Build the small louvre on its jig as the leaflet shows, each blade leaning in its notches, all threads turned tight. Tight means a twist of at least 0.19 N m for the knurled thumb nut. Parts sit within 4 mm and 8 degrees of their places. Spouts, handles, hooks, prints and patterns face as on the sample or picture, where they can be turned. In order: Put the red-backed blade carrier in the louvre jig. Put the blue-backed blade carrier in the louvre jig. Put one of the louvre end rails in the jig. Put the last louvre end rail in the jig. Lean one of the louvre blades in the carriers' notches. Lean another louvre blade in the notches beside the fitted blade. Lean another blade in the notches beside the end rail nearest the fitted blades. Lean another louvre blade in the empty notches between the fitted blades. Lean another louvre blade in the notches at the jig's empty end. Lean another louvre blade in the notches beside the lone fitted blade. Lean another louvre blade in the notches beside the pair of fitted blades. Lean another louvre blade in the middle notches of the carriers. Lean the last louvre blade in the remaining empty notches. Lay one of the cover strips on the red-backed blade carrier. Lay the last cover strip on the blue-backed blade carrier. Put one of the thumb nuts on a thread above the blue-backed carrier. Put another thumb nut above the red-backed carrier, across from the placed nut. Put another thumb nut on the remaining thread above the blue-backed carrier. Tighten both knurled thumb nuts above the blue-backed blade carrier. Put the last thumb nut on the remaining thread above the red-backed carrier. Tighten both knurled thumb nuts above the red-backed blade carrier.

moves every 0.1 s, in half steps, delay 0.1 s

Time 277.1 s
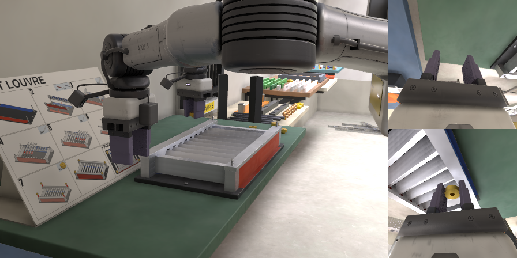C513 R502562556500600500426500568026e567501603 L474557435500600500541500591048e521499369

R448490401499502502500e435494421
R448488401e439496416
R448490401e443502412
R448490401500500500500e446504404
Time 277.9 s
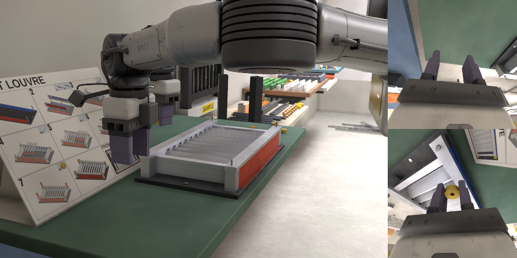C513 R480558514501600500427501568026e543501565 L474557435500600500541500591048e521499369

R477540453
R490534482
R497522501
hold
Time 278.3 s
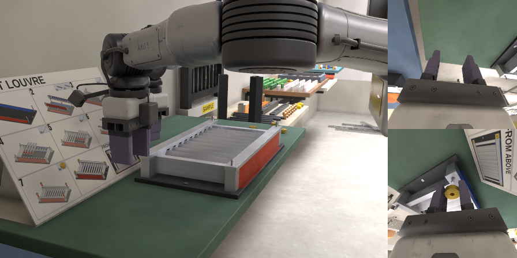C513 R474566503500600500427500568026e539508551 L474557434500600500541500591048e521499369

hold
hold
R502506501
R501514503
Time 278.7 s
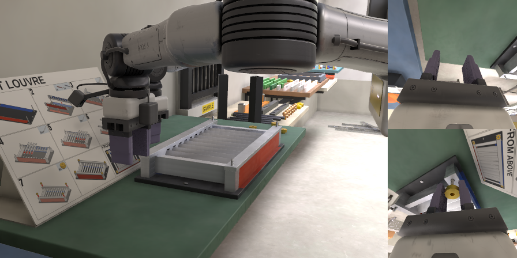C513 R474567503500600500427500568026e539508551 L474557434500600500541500591048e521499369

R500524500
R500526500
R500522500
R502520501
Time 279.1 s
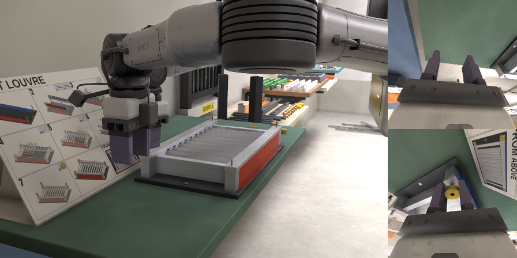C513 R474570503500600500427500568026e539510551 L474557434500600500541500591048e521499369

R501508503
hold
hold
R501506503503500499510
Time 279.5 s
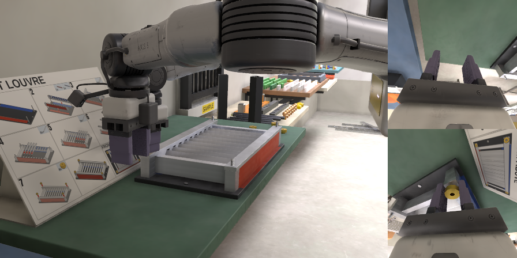C513 R474572503500600500427500568026e539512550 L474557434500600500541500591048e521499369

R502506504501500498509
hold
hold
hold
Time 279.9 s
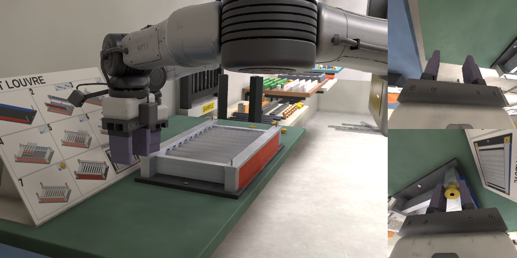C513 R474572503501600500427500568033e539512550 L473557434500600500541500591048e521499369

hold
R499496497
R499482497
R502468504500500500509
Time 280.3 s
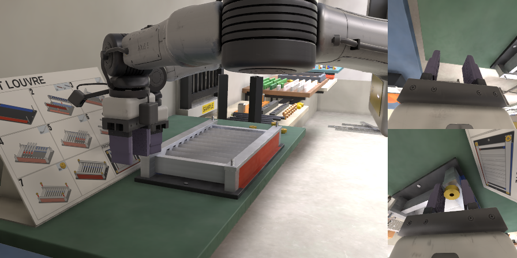C513 R474572503501600500427500568035e539512550 L474557434500600500541500591048e521499369

R517458529e508462540
R533458557
R548474583
R558494594500500500500
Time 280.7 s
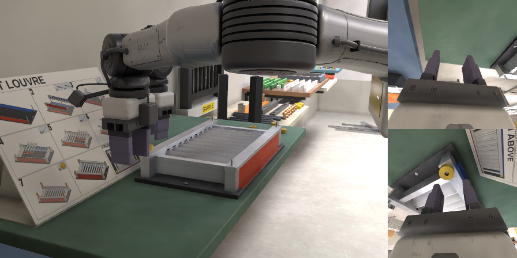C513 R479564511500600500427500568044e541506559 L474557434500600500541500591048e521499369

R560506597e548490611
R560508597e551486601
R559508599
R559508599
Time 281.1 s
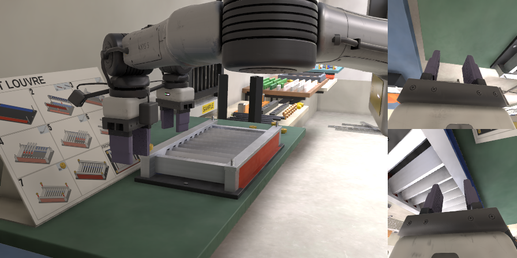C513 R491565531500600500427500568044e550502581 L474557434500600500541500591048e521499369

R559508599
R560508597e569496579
R560508597
R559508596
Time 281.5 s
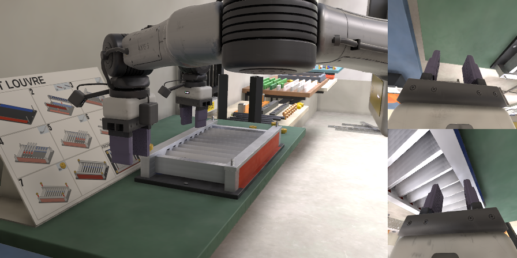C513 R504566552500600500427500568044e564502600 L474557434500600500541500591048e521499369

R559508596
R559508596e585502561
R560508597e585502554
R559508596e588504548
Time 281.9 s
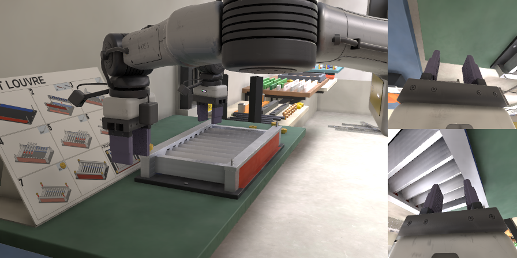C513 R516568573500600500427500568044e581503614 L474556434500600500541500591048e521499369

R559508596e589502542
R559506596500500500500
R559506596
R559508596
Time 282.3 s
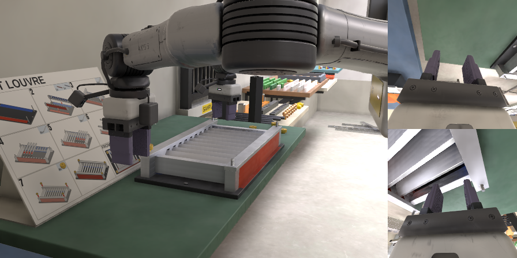C513 R529570593500600500427500568044e600504623 L474557435500600500541500591048e521499369

R560508597
R560508597e580508515
R559508596e575504511
R559508596e569502506
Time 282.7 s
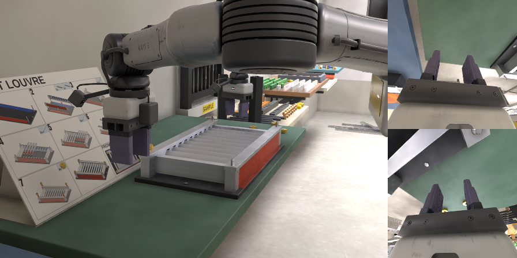C513 R542571614500600500427500568044e618506628 L474556435500600500541500591048e521499369

R558508598
R559510596
R554520589
R548530578
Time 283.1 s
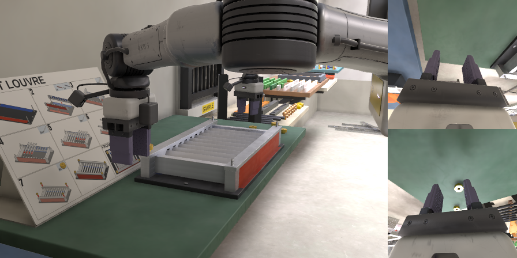C513 R554573634500600500427500568044e632508629 L474557435500600500541500591048e521499369

R532534552
R515530525
R503518507
hold
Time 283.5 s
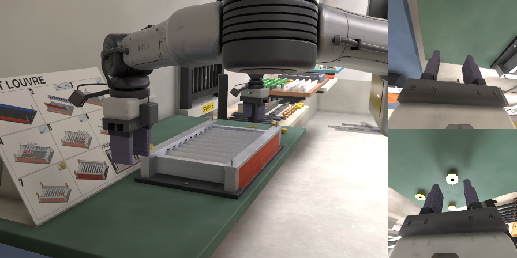C513 R560580644500600500427500568044e636510629 L474557435500600500541500591048e521499369

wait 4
R498500499
hold
hold
hold
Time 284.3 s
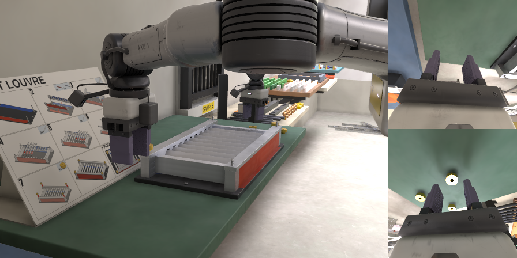C513 R559580644500600500427500568044e636510629 L474557435500600500541500591048e521499369

R499512497500502500500
R499526497500504500500
R498540499
R498546499500502500489
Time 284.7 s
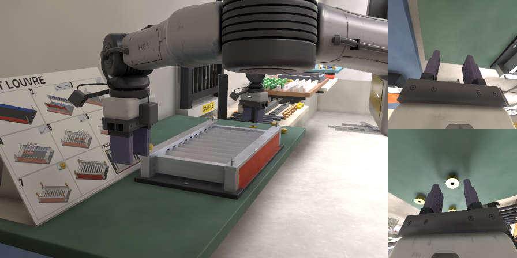C513 R559584643500600500428500569044e635511629 L474557435500600500541500591048e521499369

R498538499
R500524500
R500512500
hold
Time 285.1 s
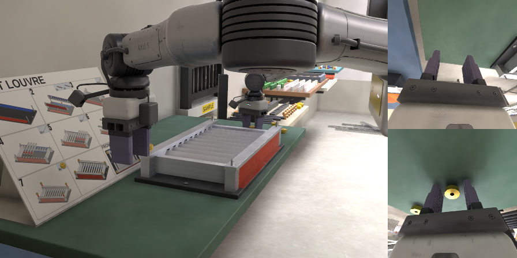C513 R559591643500600500428500570041e633512629 L474557434500600500541500591048e521499369

R500500500
R500498500500500500485
hold
R500500500
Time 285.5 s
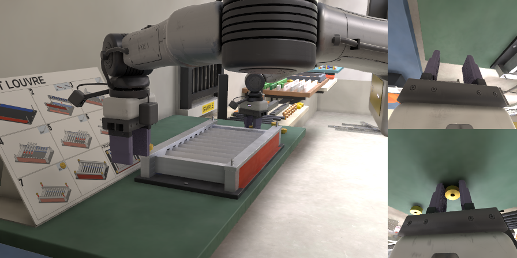C513 R559591643500600500428500570027e633512629 L474557435500600500541500591048e521499369

hold
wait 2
R500482500
R499464495
R492446467
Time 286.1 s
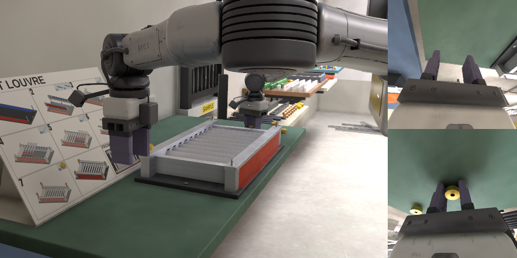C513 R559590643500600500428500570027e633512629 L474557434500600500541500591048e521499369

R484438437
R479448410e499484502
R477464395e485486502
R476478389e472488500 Le500500500
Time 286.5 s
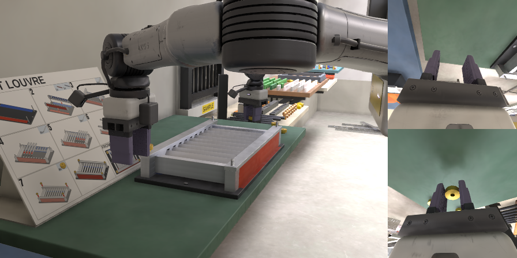C513 R557578632500600501428500570027e635510629 L474557435501600500541500591048e521498369

R476486389498502499500e461494499
R475486387e452494499
R475488387e445490497
R475486387499500502500e436488494
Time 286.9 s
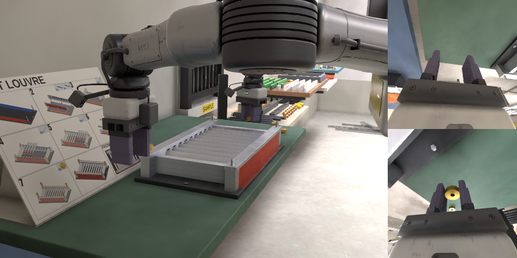C513 R552574608501600500429500570027e628508629 L474557435501600500541500591048e521499369

R475488387e431490491
R474488388500502500500e421490487 Le499502502
R474486388e414490483
R472484387e406484474
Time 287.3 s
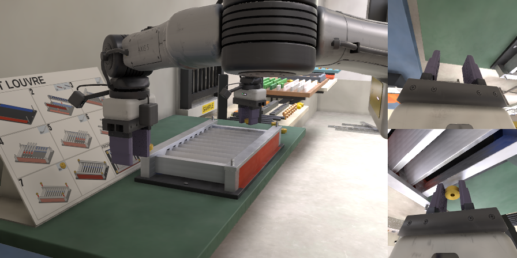C513 R546572584500600501429500571027e613506627 L474557435501600500541500591048e521499369

R475490387
R477488388
R477484388497502501500
R474488388
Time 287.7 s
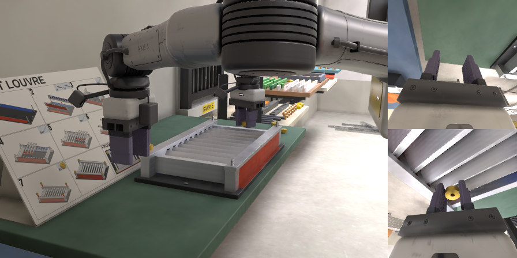C513 R541569560500600501430499571027e592503620 L474557435501600500541500591048e521499369

R474486388e403488436
R474486388500500500500e404486428
R474488388e410490425
R477488388e415496416
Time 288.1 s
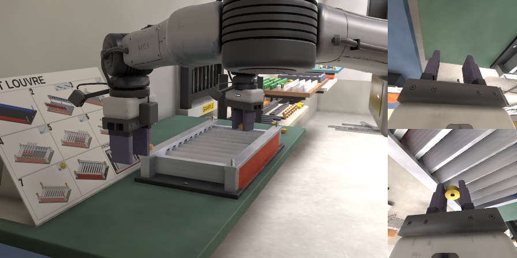C513 R536566536500600500430500572027e572501607 L474556435500600500541500591048e521499369

R477486388e424492414
R476486389500502500500
R474486388
R475488387
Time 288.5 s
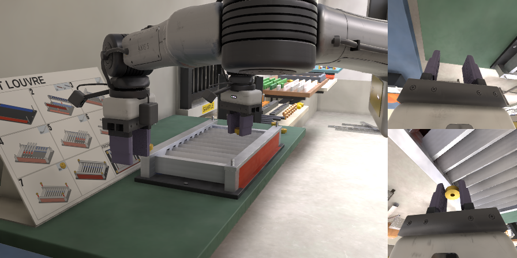C513 R531563512500600501431500572027e555500588 L474557435500600500541500591048e521499369

R476490389
R477498395499502502500e459502402
R480510406e468504410
R486522438
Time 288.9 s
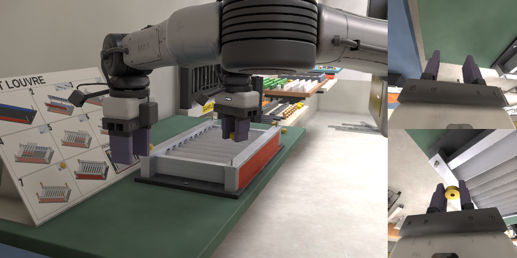C513 R526562489500600501432500573027e544500567 L474557434500600500541500591048e521499369

R495528474
R499520497
hold
hold
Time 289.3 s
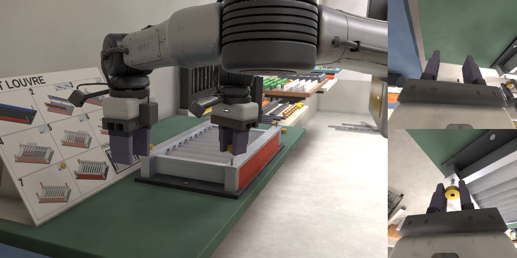C513 R524566480500600500432500573027e541503558 L474557435500600500541500591048e521499369

R498500499
hold
R500506500
R500514500
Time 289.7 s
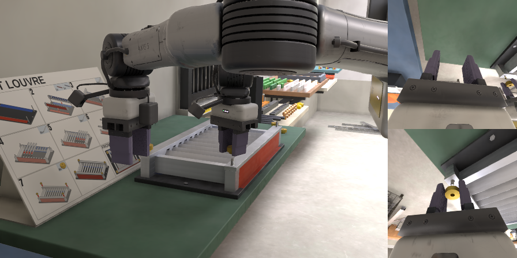C513 R524566480500600500432500573027e541503558 L474557434500600500541500591048e521499369

R500520500
R500524500
R500520500
R500514500
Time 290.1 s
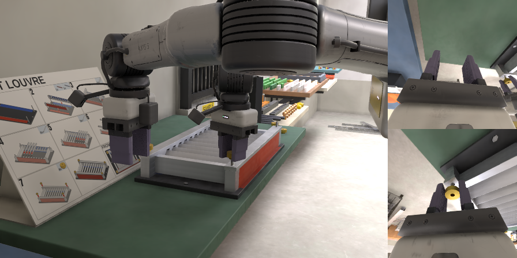C513 R524570480500600500432500573027e541505558 L474557434500600500541500591048e521499369

hold
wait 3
R502502501500500500510
R502502501500500500509
hold
